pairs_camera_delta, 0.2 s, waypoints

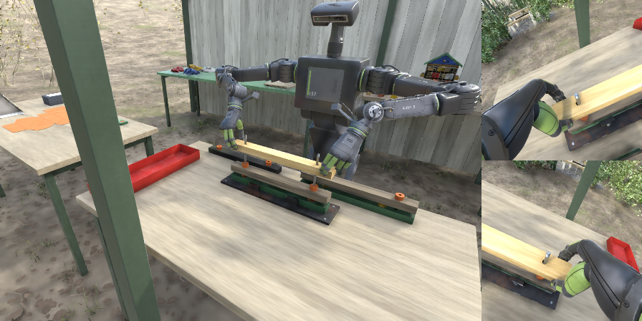R -13 -68 1109, 26 92 28, -58 38 -72, 38, tips 17 19 124, 25 72 126, 9 72 125, -10 43 56, -22 42 51. L 292 29 909, -25 77 59, 59 -37 72, 38, tips 16 -18 125, 23 -71 125, 9 -71 125, -10 -43 56, -22 -42 51. Base. Camera 1399, 0 -89 -45

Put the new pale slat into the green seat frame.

R: position x=+0 y=+27 z=+14 rotation rx=-0.3 ry=+0.4 rz=+0.5 grip=-14 thumb thumb_x=+11 thumb_y=+56 thumb_z=-30 index index_x=-4 index_y=-30 index_z=-11 middle middle_x=-4 middle_y=-30 middle_z=-14 ring ring_x=+1 ring_y=-1 ring_z=+0 little little_x=+0 little_y=+0 little_z=+0 | L: position x=+0 y=+27 z=+14 rotation rx=-0.1 ry=-0.1 rz=+0.0 grip=-14 thumb thumb_x=+12 thumb_y=-57 thumb_z=-31 index index_x=-3 index_y=+30 index_z=-11 middle middle_x=-5 middle_y=+30 middle_z=-15 ring ring_x=+0 ring_y=+0 ring_z=+0 little little_x=+0 little_y=+0 little_z=+0 | base forward=+0 left=+0 turn_left=+0.0
